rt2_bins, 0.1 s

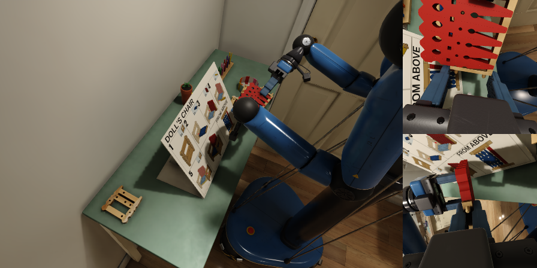R 336 -27 207, 13 79 -60, 16 -62 -77, 13. L 344 67 143, 16 -62 -76, -98 0 -21, 60. Base. Camera 151 667 784, 34 -52 -79, -79 -61 6

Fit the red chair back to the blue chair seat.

0 128 128 128 128 128 128 254 128 128 128 128 128 128 54 128 128 128
